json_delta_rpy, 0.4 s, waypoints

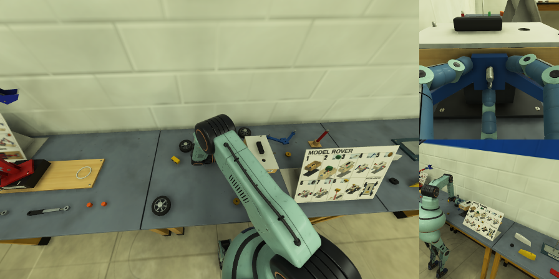R 436 -13 119, -2 -100 0, -86 2 -51, 43, tips 0 -30 146, 26 15 146, -25 14 147. Base. Camera 43 205 767, 62 -4 -78, -7 -100 0

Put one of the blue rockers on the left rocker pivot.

{"arm": {"position": {"x": 0.0, "y": 1.8, "z": 0.0}, "rotation": {"roll": 0.3, "pitch": 0.5, "yaw": -0.2}, "thumb": {"thumb_x": 0.0, "thumb_y": -1.6, "thumb_z": 0.0}, "index": {"index_x": 0.5, "index_y": 0.5, "index_z": 0.0}, "middle": {"middle_x": -1.0, "middle_y": 0.1, "middle_z": 0.0}}, "base": {"forward": -0.1, "left": -0.1, "turn_left": 0.0}}
